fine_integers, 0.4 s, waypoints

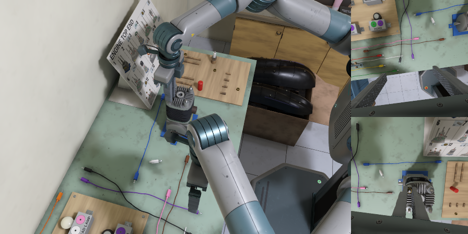R 687 58 1042, 0 0 -100, -12 -99 0, 12. L 504 375 1101, 0 0 -100, 1 -100 0, 128. Base. Camera 466 737 1924, 16 -55 -82, -96 -29 0
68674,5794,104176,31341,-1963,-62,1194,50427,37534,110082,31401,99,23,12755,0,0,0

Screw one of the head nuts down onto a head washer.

68757,5854,104167,25318,-18526,58,0,50475,37562,110046,31400,99,16,12755,5,0,1
